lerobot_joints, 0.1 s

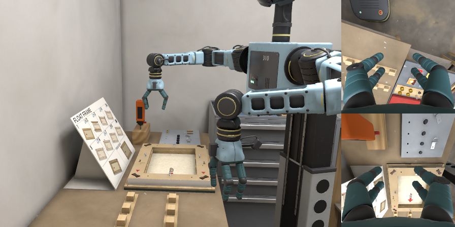R joints 75 86 -77 102 -91 88 33, 419 -450 197, 0 1 -100, -96 29 0, 66, tips 19 -41 132, 19 41 131, -19 40 131, -19 -41 131. L joints 66 81 -79 119 -99 81 129, 391 336 137, 0 0 -100, 0 100 0, 59, tips 18 38 131, 19 -38 131, -19 -38 131, -19 38 131. Torso joints 805. Base. Camera 716 1031 503, -24 -95 -22, -97 24 1
{"right_j1.pos": 74.7, "right_j2.pos": 86.0, "right_j3.pos": -76.6, "right_j4.pos": 102.1, "right_j5.pos": -91.0, "right_j6.pos": 88.1, "right_j7.pos": 32.8, "right_grip.pos": 59, "right_thumb_x.pos": 18.6, "right_thumb_y.pos": -41.4, "right_thumb_z.pos": 131.6, "right_index_x.pos": 18.6, "right_index_y.pos": 40.6, "right_index_z.pos": 131.4, "right_middle_x.pos": -18.6, "right_middle_y.pos": 40.4, "right_middle_z.pos": 131.4, "right_ring_x.pos": -18.6, "right_ring_y.pos": -40.6, "right_ring_z.pos": 131.2, "left_j1.pos": 66.4, "left_j2.pos": 80.7, "left_j3.pos": -78.9, "left_j4.pos": 119.0, "left_j5.pos": -99.1, "left_j6.pos": 81.2, "left_j7.pos": 128.6, "left_grip.pos": 53, "left_thumb_x.pos": 18.4, "left_thumb_y.pos": 37.7, "left_thumb_z.pos": 131.3, "left_index_x.pos": 18.6, "left_index_y.pos": -37.8, "left_index_z.pos": 130.9, "left_middle_x.pos": -18.6, "left_middle_y.pos": -37.9, "left_middle_z.pos": 130.8, "left_ring_x.pos": -18.6, "left_ring_y.pos": 37.9, "left_ring_z.pos": 130.8, "t1.pos": 804.5, "forward.pos": 0.0, "left.pos": 0.0, "turn_left.pos": 0.0}

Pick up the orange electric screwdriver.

{"right_j1.pos": 78.2, "right_j2.pos": 81.5, "right_j3.pos": -73.0, "right_j4.pos": 87.5, "right_j5.pos": -91.9, "right_j6.pos": 95.0, "right_j7.pos": 22.6, "right_grip.pos": 59, "right_thumb_x.pos": 18.6, "right_thumb_y.pos": -41.6, "right_thumb_z.pos": 131.5, "right_index_x.pos": 18.6, "right_index_y.pos": 40.9, "right_index_z.pos": 131.4, "right_middle_x.pos": -18.6, "right_middle_y.pos": 40.7, "right_middle_z.pos": 131.4, "right_ring_x.pos": -18.6, "right_ring_y.pos": -40.7, "right_ring_z.pos": 131.2, "left_j1.pos": 66.4, "left_j2.pos": 80.6, "left_j3.pos": -78.9, "left_j4.pos": 119.0, "left_j5.pos": -99.1, "left_j6.pos": 81.2, "left_j7.pos": 128.6, "left_grip.pos": 53, "left_thumb_x.pos": 18.4, "left_thumb_y.pos": 37.6, "left_thumb_z.pos": 131.3, "left_index_x.pos": 18.6, "left_index_y.pos": -38.4, "left_index_z.pos": 131.0, "left_middle_x.pos": -18.6, "left_middle_y.pos": -38.2, "left_middle_z.pos": 130.8, "left_ring_x.pos": -18.6, "left_ring_y.pos": 38.2, "left_ring_z.pos": 130.9, "t1.pos": 804.5, "forward.pos": -0.1, "left.pos": 0.0, "turn_left.pos": 0.0}
